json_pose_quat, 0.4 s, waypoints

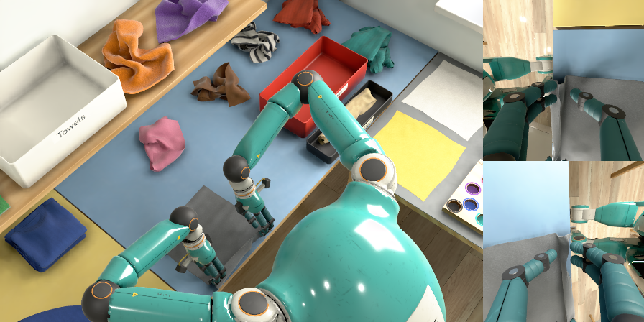R 324 -62 34, -32 0 -95, -95 0 32, 20, tips 0 -19 146, 12 18 146, -12 18 146. L 329 135 32, -30 -1 -95, 95 1 -30, 19, tips 0 19 146, 12 -18 147, -12 -17 146. Base. Camera -251 590 1614, 40 -41 -82, -75 -65 -4
{"right": {"position": [0.324, -0.062, 0.034], "rotation": [0.115, 0.697, -0.699, -0.116], "gripper": 0.020, "thumb": [0.000, -0.019, 0.146], "index": [0.012, 0.018, 0.146], "middle": [-0.012, 0.018, 0.146]}, "left": {"position": [0.329, 0.135, 0.032], "rotation": [0.104, -0.696, -0.702, 0.109], "gripper": 0.019, "thumb": [0.000, 0.019, 0.146], "index": [0.012, -0.018, 0.147], "middle": [-0.012, -0.017, 0.146]}, "base": [0.000, 0.000, 0.000]}

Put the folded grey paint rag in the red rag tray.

{"right": {"position": [0.326, -0.061, 0.042], "rotation": [0.110, 0.698, -0.700, -0.107], "gripper": 0.025, "thumb": [0.000, -0.022, 0.146], "index": [0.012, 0.021, 0.146], "middle": [-0.012, 0.021, 0.146]}, "left": {"position": [0.331, 0.134, 0.042], "rotation": [0.102, -0.697, -0.702, 0.106], "gripper": 0.025, "thumb": [0.000, 0.022, 0.145], "index": [0.012, -0.021, 0.147], "middle": [-0.012, -0.021, 0.146]}}
